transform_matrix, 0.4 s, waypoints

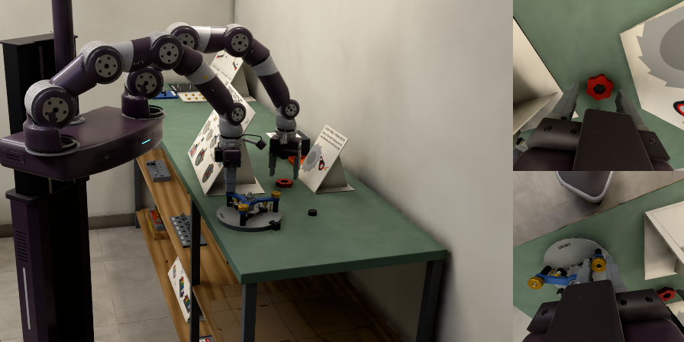R 340 221 78, 0 0 -100, -57 82 0, 27. L 392 498 40, 1 1 -100, 99 16 1, 69. Base. Camera 1165 -1319 756, -41 85 -34, 89 45 4
right matrix: -0.819 -0.574 -0.003 0.340 -0.574 0.819 0.002 0.221 0.001 0.003 -1.000 0.078; gripper: 0.027
left matrix: -0.160 0.987 0.006 0.392 0.987 0.160 0.005 0.498 0.004 0.007 -1.000 0.040; gripper: 0.069
base: 0.000 0.000 0.000

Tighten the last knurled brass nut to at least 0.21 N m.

right matrix: -0.972 0.236 -0.001 0.339 0.236 0.972 0.003 0.221 0.001 0.002 -1.000 0.077; gripper: 0.017
left matrix: -0.160 0.987 0.006 0.392 0.987 0.160 0.005 0.498 0.004 0.006 -1.000 0.040
